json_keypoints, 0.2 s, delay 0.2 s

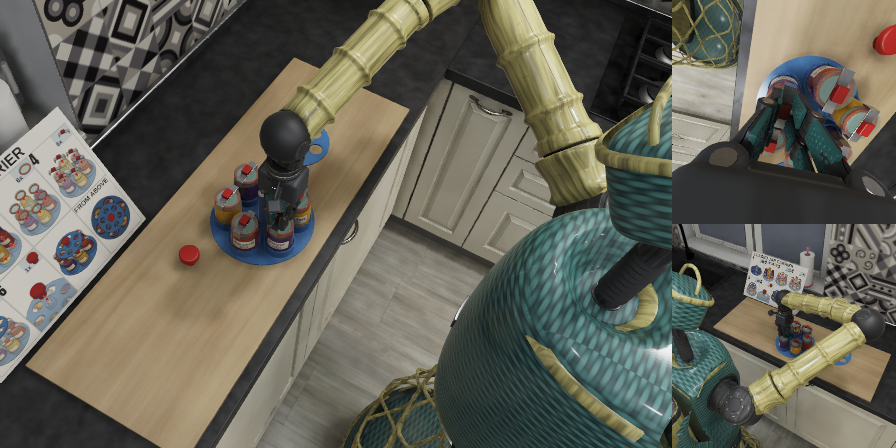R 593 -16 1048, 0 0 -100, 100 9 0, 15. Base. Camera 233 544 2036, 22 -51 -83, -84 -54 11
{"arm": {"points": [593.4, -15.8, 1167.6, 575.5, -17.3, 1047.7, 610.6, -14.1, 1047.6]}, "base": [0.0, 0.0, 0.000]}

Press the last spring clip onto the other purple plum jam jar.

{"arm": {"points": [592.8, -15.6, 1147.4, 582.5, -16.2, 1027.4, 602.7, -14.4, 1027.4]}}
